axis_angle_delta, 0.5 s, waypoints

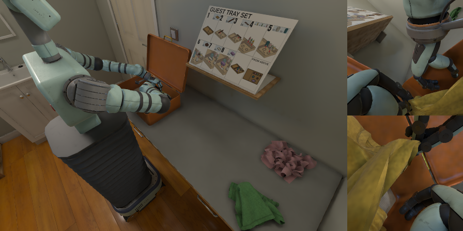R 460 -42 76, 3 -31 -95, 100 0 4, 35, tips 12 16 104, 18 63 105, 4 63 105. L 489 54 135, 16 -34 -93, -39 84 -37, 0, tips 12 -45 101, 19 -49 107, 4 -33 99. Base. Camera -32 -741 836, 43 55 -72, 74 -67 -7

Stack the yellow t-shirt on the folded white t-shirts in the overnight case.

right position: 0.4 -0.4 -3.3; rotation: -0.86 0.51 -0.02 2.3; gripper: 3.5; thumb: 0.0 0.1 0.0; index: 0.0 0.0 0.0; middle: 0.0 0.0 0.0
left position: 0.0 0.5 0.3; thumb: 0.6 -2.6 -1.9; index: -0.4 3.1 -1.7; middle: 0.0 0.1 0.0
base: 0.0 0.0 0.0
